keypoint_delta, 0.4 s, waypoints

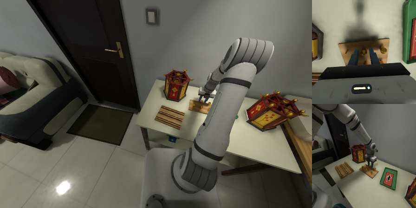R 379 653 544, 1 100 1, 95 0 -32, 32. Base. Camera 706, 0 79 62, 100 0 0

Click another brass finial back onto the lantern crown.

R500507500500500500500500500 B500500500
